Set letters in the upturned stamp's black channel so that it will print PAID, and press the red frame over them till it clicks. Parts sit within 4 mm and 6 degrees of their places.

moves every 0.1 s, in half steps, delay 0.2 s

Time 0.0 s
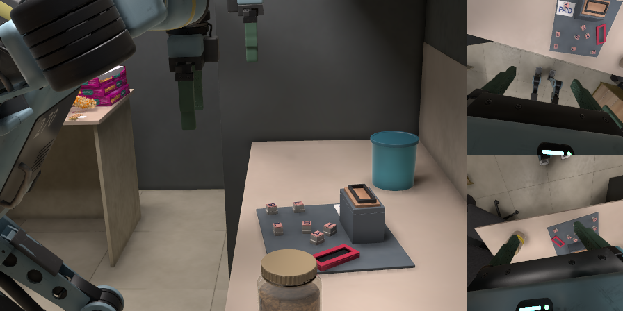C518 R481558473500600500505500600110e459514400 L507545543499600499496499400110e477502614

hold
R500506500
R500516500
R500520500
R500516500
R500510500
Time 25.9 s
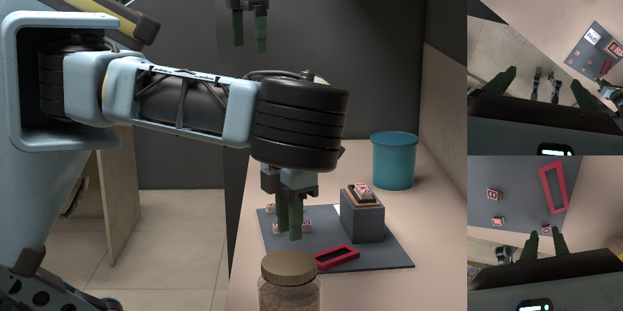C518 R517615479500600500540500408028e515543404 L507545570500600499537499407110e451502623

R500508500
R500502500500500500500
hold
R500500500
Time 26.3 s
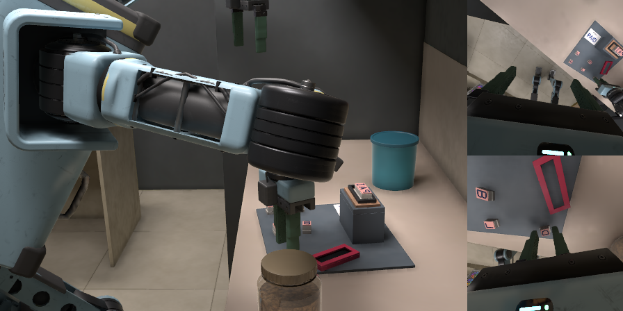C518 R516618478500600500539500408028e515544404 L507545570500600499537499407110e451502622

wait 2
R500504500
R500510500
R499516502
R499520502e503502505
R500516500
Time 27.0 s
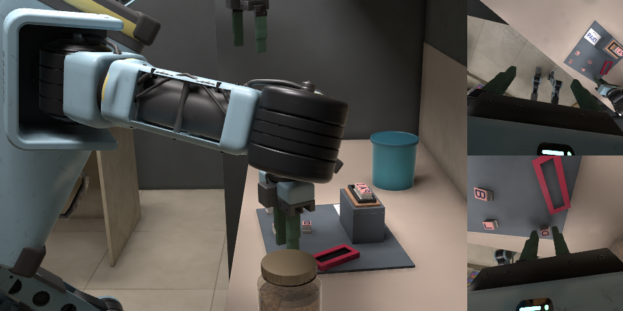C518 R516619478500600500539500408028e515545404 L507545570500600499537499407110e451502622

R500510500500500500472
R500506500
R500502500
hold
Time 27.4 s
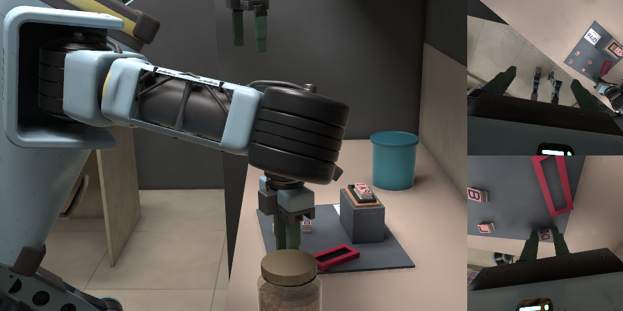C518 R516622479500600500539500408019e515545405 L507545570500600499537499407110e451502623

R500500500
R500490500
R502476501500498500500
R506454506500492500500
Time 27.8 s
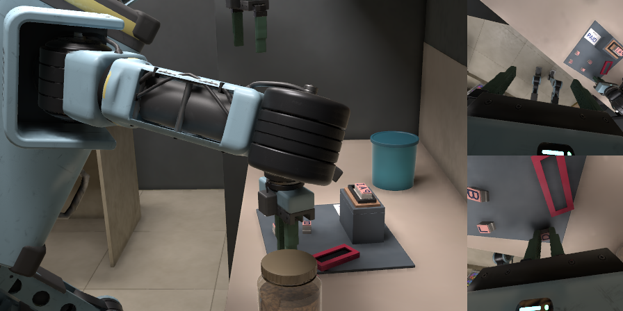C518 R516621479500600500539500408017e515545405 L507545570500600499537499407110e451502623

R514434515499484502500
R530418529499472502500
R547412543500458500500e522456535
R562426560500440500500e531458554
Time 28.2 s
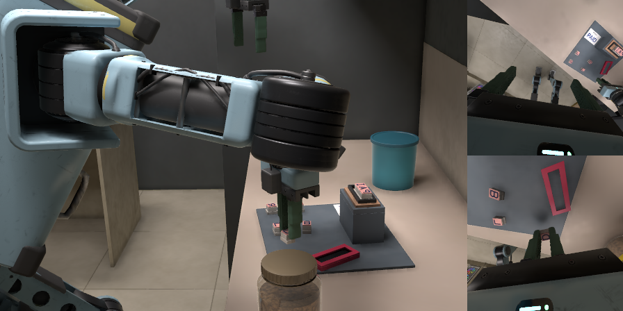C518 R520608482500600500550500413017e516540406 L507545570500600499537499407110e451502623

R574446571500428500500
R582470577500422500500
R584488578500420500500
R577498572501424498500
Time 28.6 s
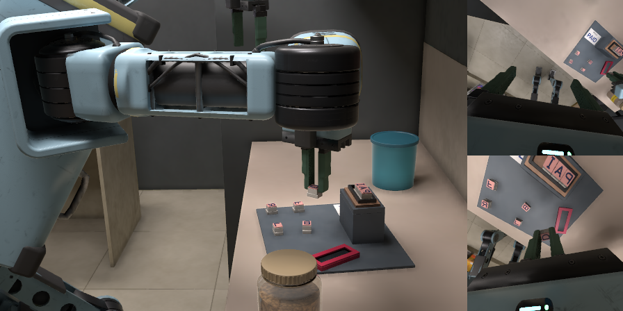C518 R533597494499600500581500442017e522534416 L507545570500600499537499407110e451502623

R570500563501434498500
R555502550501448498500
R539506536501462498500
R523510520501478498500
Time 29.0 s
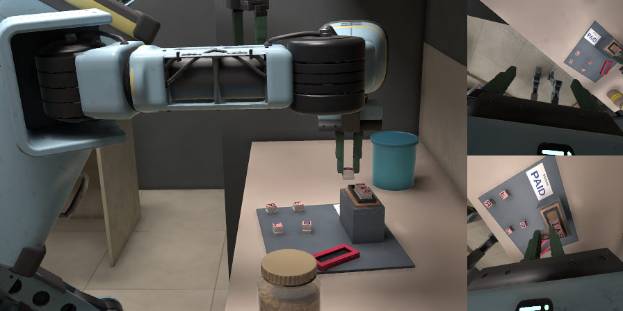C518 R551596510499600500600501494017e527534437 L507545570500600499537499407110e451502622

R510514508501490498500e502498513
R504510501e501498504
R502504501
R500504500
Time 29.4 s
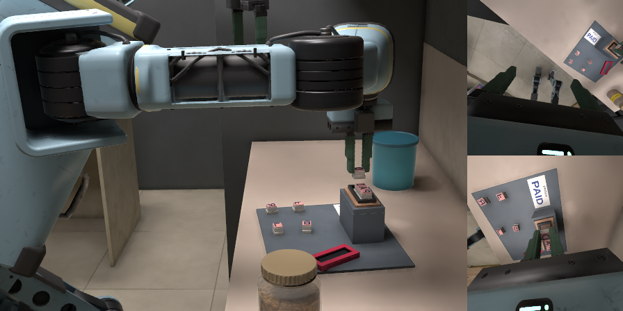C518 R554598512500600500600500505017e528535440 L507545570500600499537499407110e451502622

hold
hold
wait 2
R498504499
R498508499
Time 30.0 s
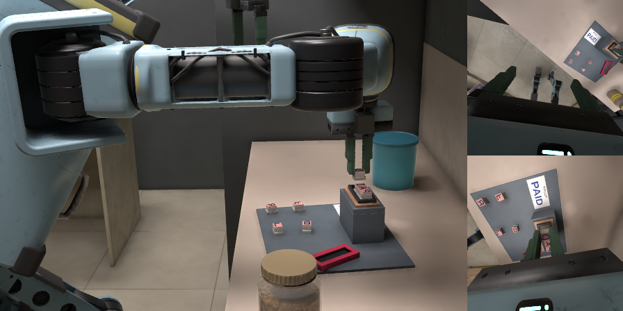C518 R554599512500600500600500505017e528535441 L507545570500600499537499407110e451502623

R498512499
R497518501
R499520502
R500520500
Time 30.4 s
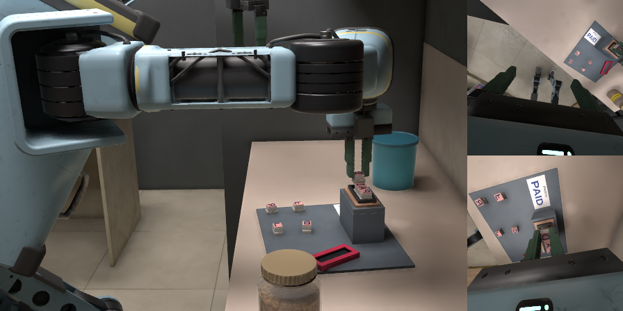C518 R553601512500600500600500505017e528536441 L507545570500600499537499407110e451502623

R500514500500502500500
R500512500500502500511
R500504500500500500500
hold
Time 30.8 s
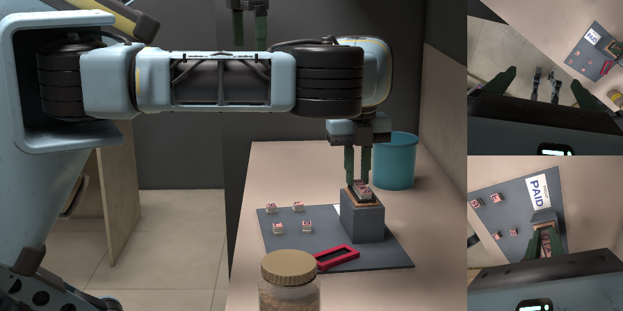C518 R553605512500600500600500504026e528538441 L507545570500600499537499407110e451502623

hold
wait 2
R500490500
R500478500500502500525
R496472492500508500500
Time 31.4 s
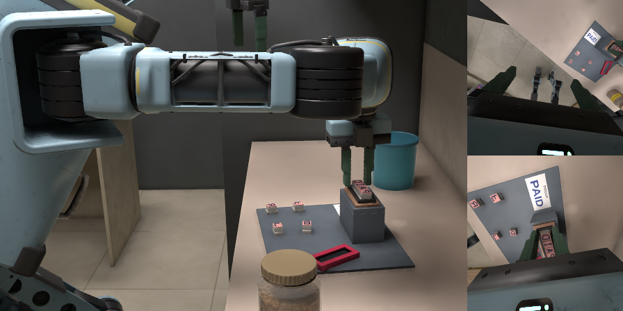C518 R553605512500600500600500505028e528538441 L507545570500600499537499407110e451502623

R490472480500518500500
R482484460500534500500
R473496443499552502500
R463508420499572502500
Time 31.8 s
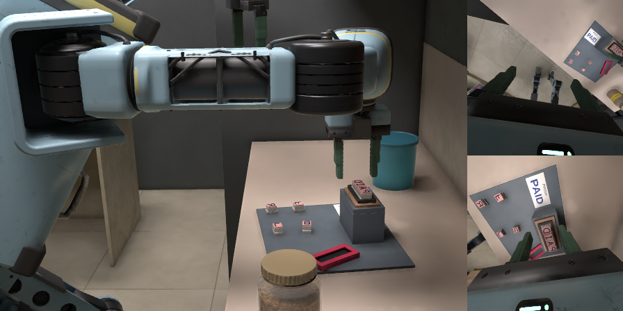C518 R552599510500600500600500498053e528536438 L507545570500600499537499407110e451502623

R455520407500584500500e474500405
R455542407500584500500
R459560415500578500500
R469570433500562500500
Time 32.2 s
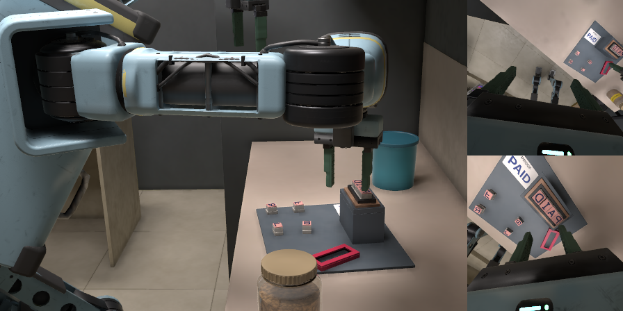C518 R543602492500600500583500444053e522536417 L507546570500600499537499407110e451502623

R478572453500544500500
R485556474499524502500
R493534489499510502500
R499516496500504500500
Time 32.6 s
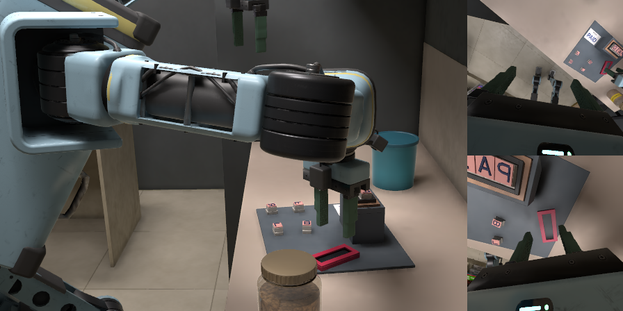C518 R536616479500600500553500415053e517543407 L507545570500600499537499407110e451502623

hold
R502502501
hold
R499502502
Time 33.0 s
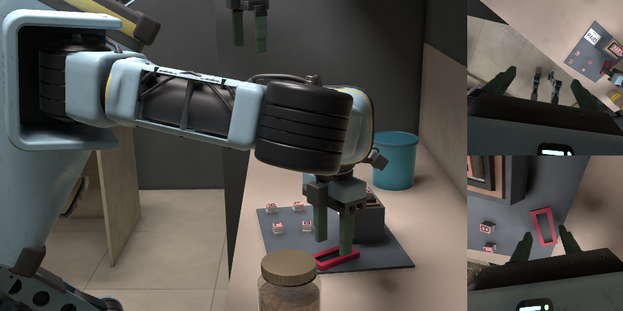C518 R536619478500600500551500414053e517544407 L507545570500600499537499407110e451502622

hold
hold
hold
R501504498
R501508498
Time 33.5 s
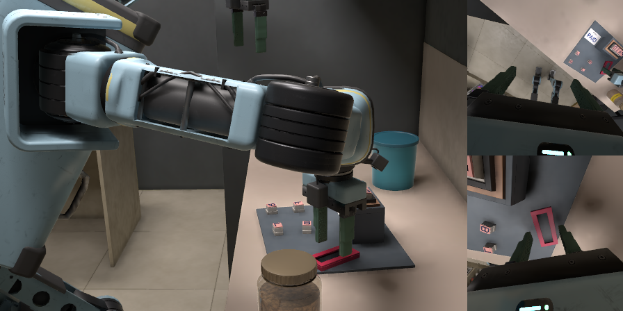C518 R536619478500600500551500414053e517544407 L507545570500600499537499407110e451502622

R501516498
R502520501
R502518501
R500512500500500500478
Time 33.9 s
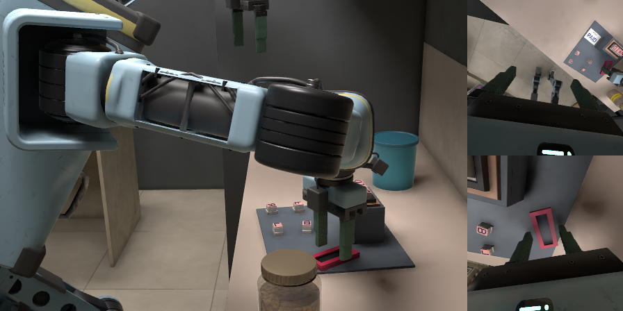C518 R536622478500600500551500414053e517544407 L507545570500600499537499407110e451502622

hold
hold
hold
hold
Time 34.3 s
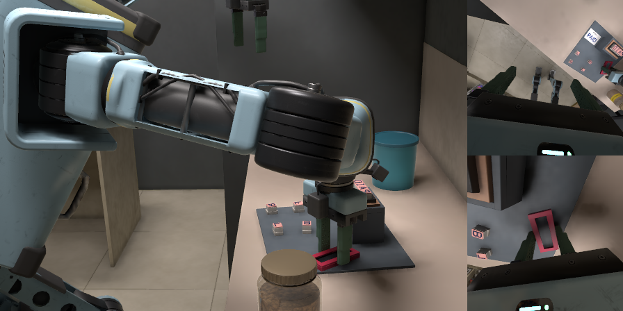C518 R536624478500600500551500414040e517546408 L507545570500600499537499407110e451502622

R500490500
R500476500
R499452502e499474491
R501432503500498500500e499466491
R505418510500488500500e503464503
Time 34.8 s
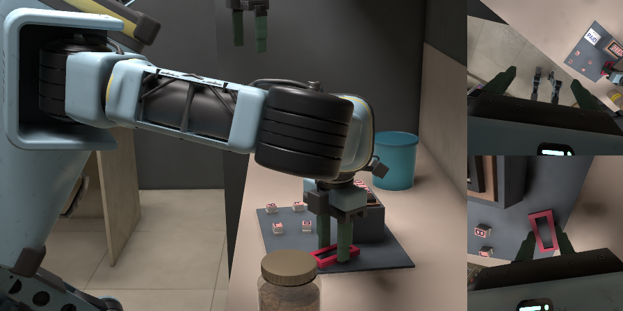C518 R536622478500600500551500414039e517545407 L507545570500600499537499407110e451502622

R512416521500476500500
R522428535500458500500
R531448548499444502500
R540470564497428501500
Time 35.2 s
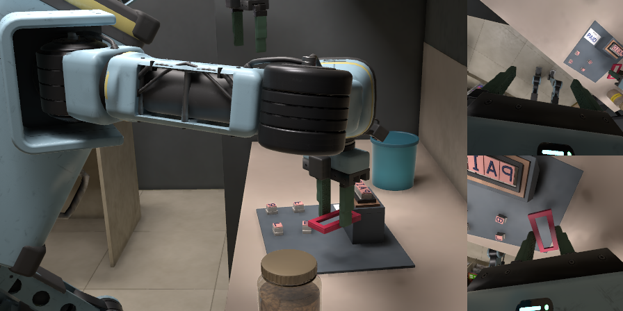C518 R538603481500600500561500421039e518536409 L507545570500600499537499407110e451502623

R546488572500418500500
R545496569501418498500e525494571
R541500562501428498500e520494568
R532500549501444498500
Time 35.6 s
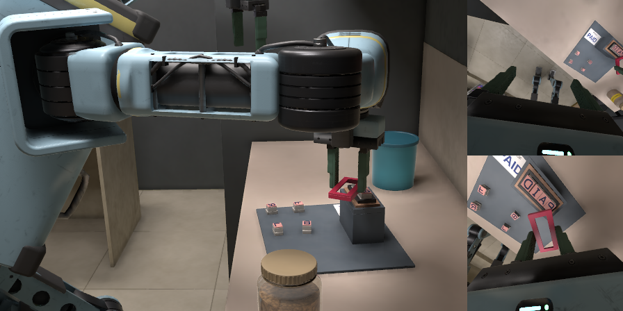C518 R547598495499600500594501465039e525535425 L507545570500600499537499407110e451502623

R522504535500458500500
R513510519500474500500
R506514508
R502510501501498498500
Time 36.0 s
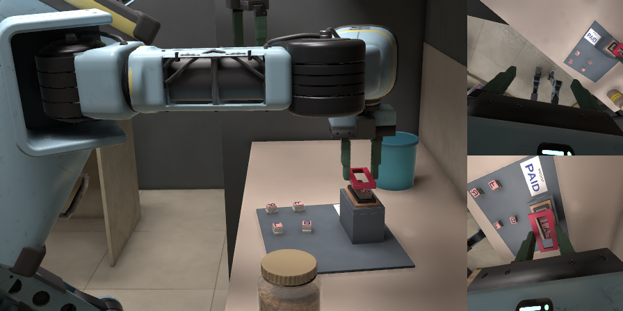C518 R553598504499600500600501500039e527535433 L507545570500600499537499407110e451502622

R500504500
hold
R500502500
hold
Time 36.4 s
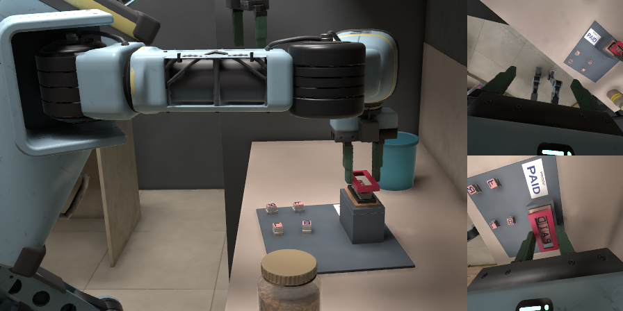C518 R554600505500600500600500505039e527536434 L507545570500600499537499407110e451502622

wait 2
R498502499
R498506499
R499510497
R501512498
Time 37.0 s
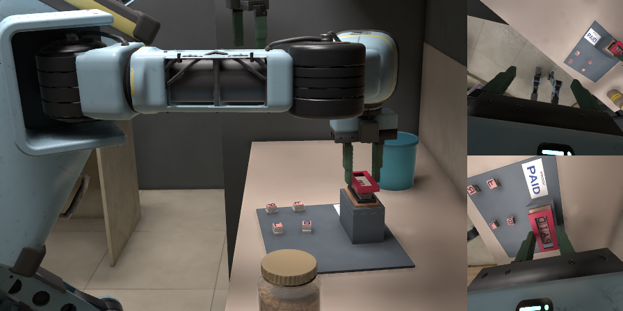C518 R554601505500600500600500505039e527536434 L507545570500600499537499407110e451502623

R500516500
R500516500
R500516500
R500518500
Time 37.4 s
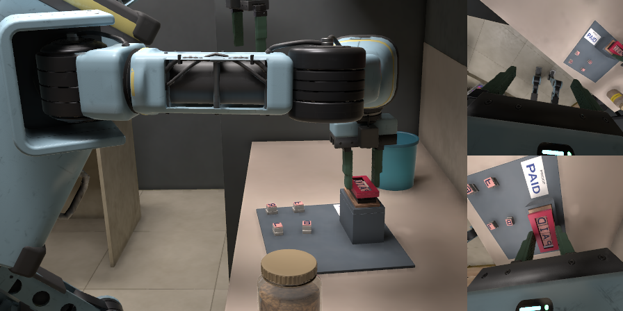C518 R554604505500600500600500505039e527538434 L507545570500600499537499407110e451502623

R500522500
R500526500
R500534500
R501542498
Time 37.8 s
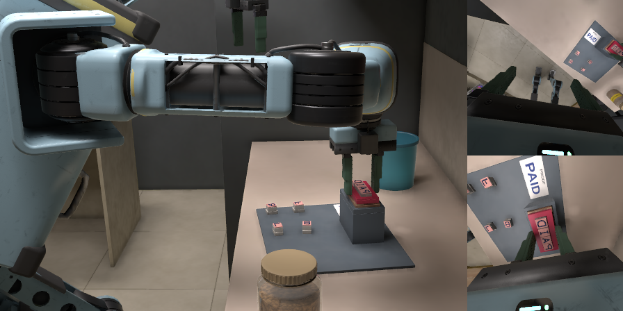C518 R554606505500600500600500505039e527539434 L506545570500600499537499407110e451502622

R501544498
R501544498
R501544498
hold
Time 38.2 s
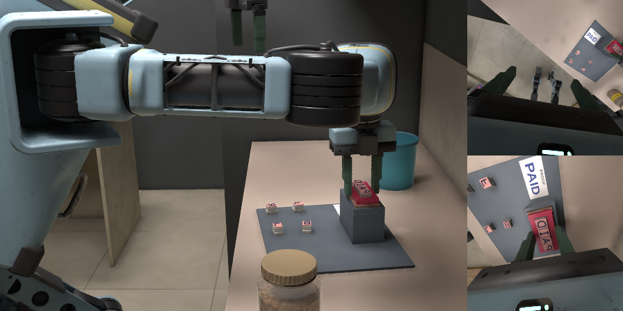C518 R554606505501600500600499505040e527539434 L506545570500600499537499407110e451502622

R501536498
R501528498
R501514498
R501500498
R500492500
R500488500
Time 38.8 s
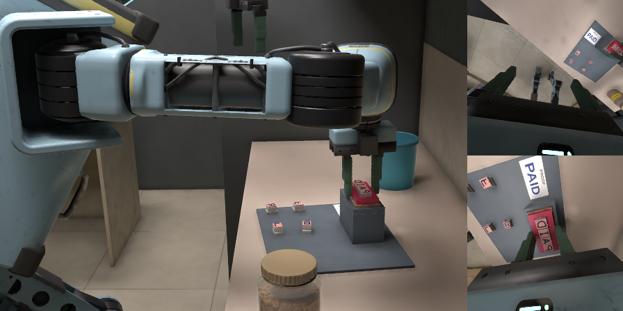C518 R554606505501600500600499505039e527539434 L506545570500600499537499407110e451502623

R500486500
hold
R500496500
hold
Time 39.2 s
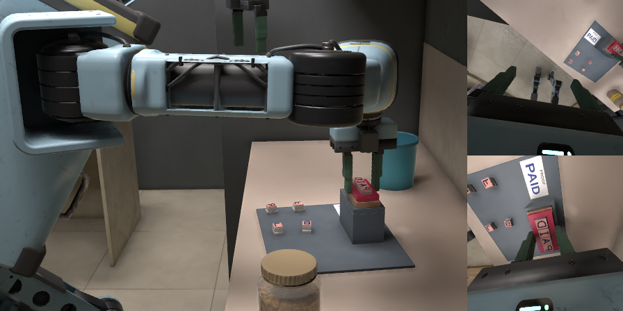C518 R554604505500600500600500505039e527538434 L507545570500600499537499407110e451502623

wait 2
R499502497
R501506498
R501510498
R500512500500500500523
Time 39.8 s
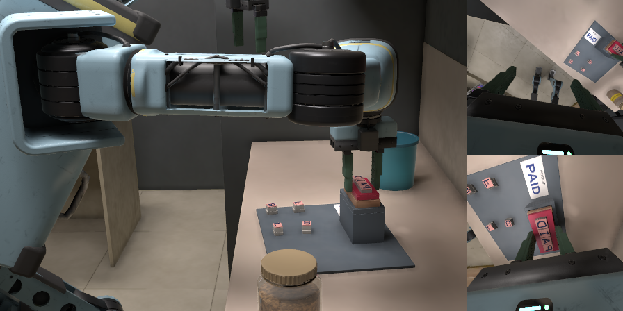C518 R554604505500600500600500505039e527538434 L507545570500600499537499407110e451502623

hold
hold
hold
R500498500
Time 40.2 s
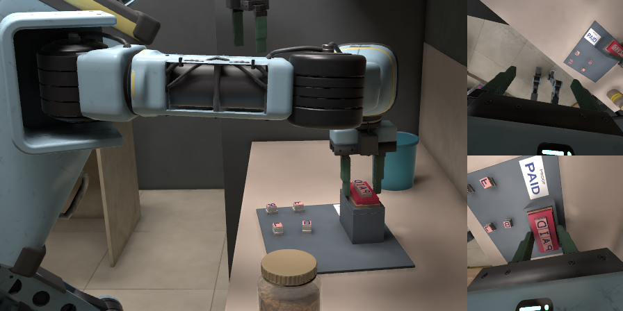C518 R554606505500600500600500505054e527539434 L507545570500600499537499407110e451502622

R500490500
R498478499
R496456499e501472498
R493436496
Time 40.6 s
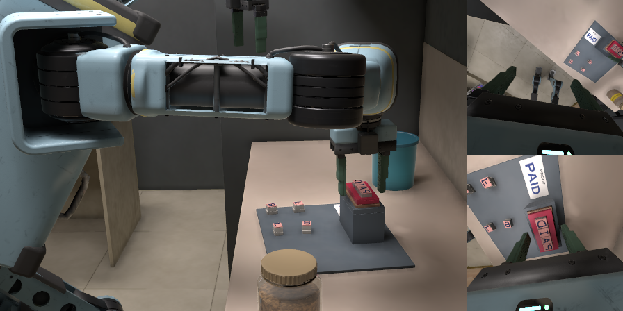C518 R554605505500600500600500505062e527539434 L507545570500600499537499407110e451502622

R482426492
R467430485499500502500
R454448479
R451468476
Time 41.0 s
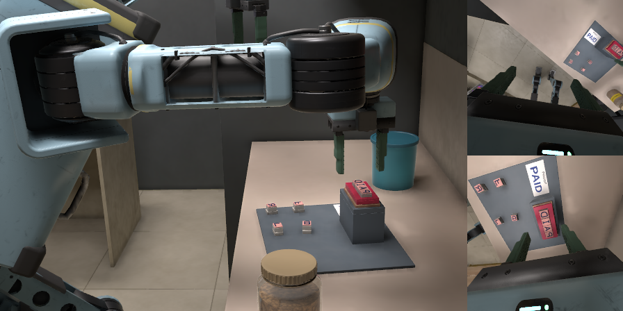C518 R551591503500600500600500505062e526531430 L507545570500600499537499407110e451502623

R460488481
R475496487
R489500496
R496500499
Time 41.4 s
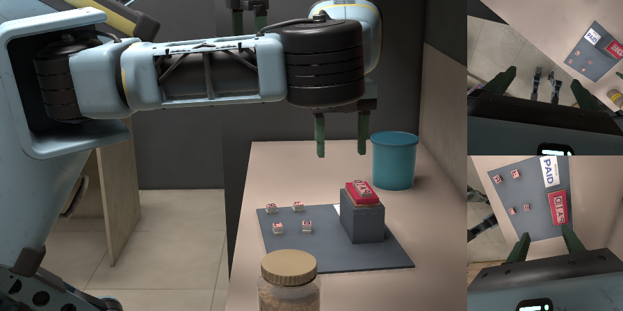C518 R542585499500600500600500505062e524529424 L507545570500600499537499407110e451502623

hold
hold
hold
hold
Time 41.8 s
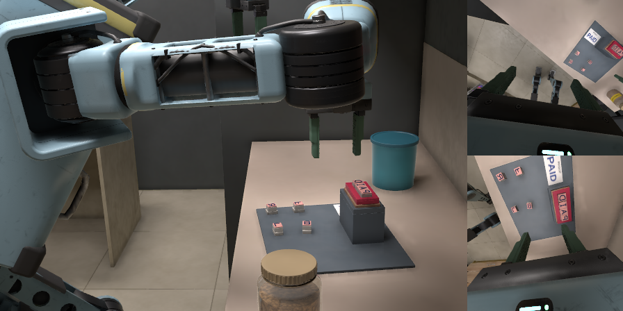C518 R541585499500600500600500505062e524529424 L507545570500600499537499407110e451502623

hold
hold
hold
hold
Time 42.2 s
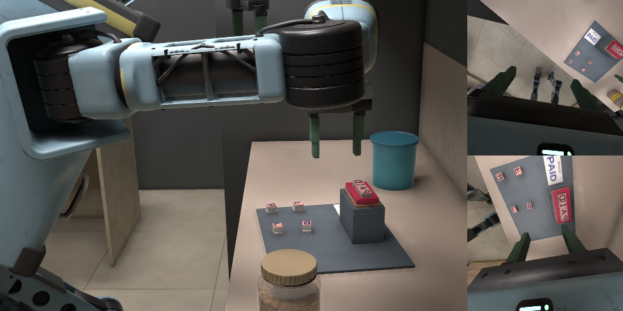C518 R541585499500600500600500505062e524529424 L507545570500600499537499407110e451502623

hold
hold
hold
hold
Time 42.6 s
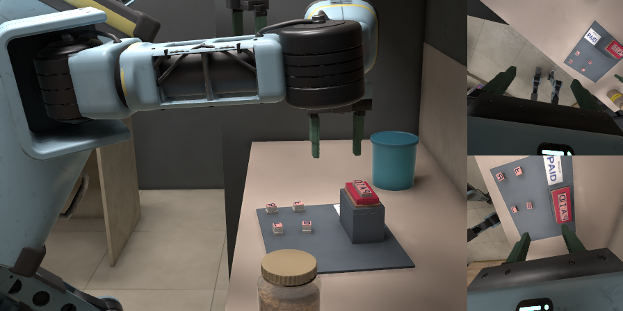C518 R541585499500600500600500505062e524529424 L507545570500600499537499407110e451502622

done
